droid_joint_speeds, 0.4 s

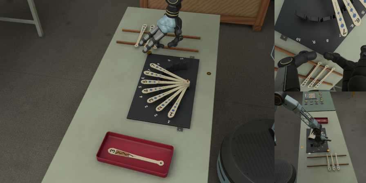R joints 34 32 8 110 4 32 -46, 644 -275 82, 14 5 -99, 96 24 15, 19, tips 0 -22 157, 30 124 157, 0 20 160, -30 125 157. Torso joints 507. Camera 855 937 1008, -3 -70 -71, -100 8 -4

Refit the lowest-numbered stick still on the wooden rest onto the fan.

[0.06, 0.21, -0.22, -0.32, 0.09, 0.08, 0.26, 0.87, 0.000, 0.000, 0.000, 0.000, 0.000, 0.000, 0.000, 0.000, 0.000, 0.000, 0.000, 0.000, 0.000]
